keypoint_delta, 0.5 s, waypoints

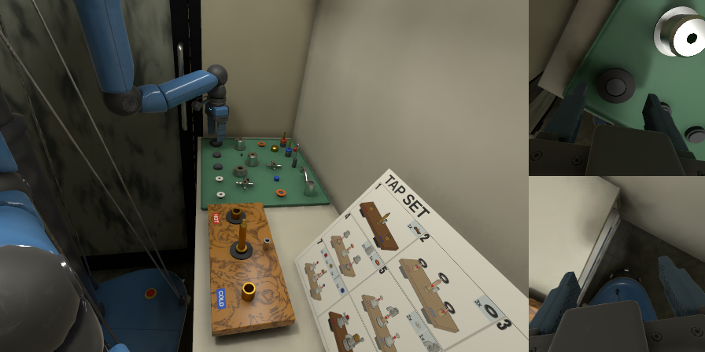R -90 379 42, 19 97 -16, -66 0 -75, 94. L -139 457 943, 0 100 0, 59 0 -81, 67. Base. Camera 511, 6 56 83, 99 -11 0

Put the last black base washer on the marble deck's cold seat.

R500500500 L499526500499501501500500502 B500500500
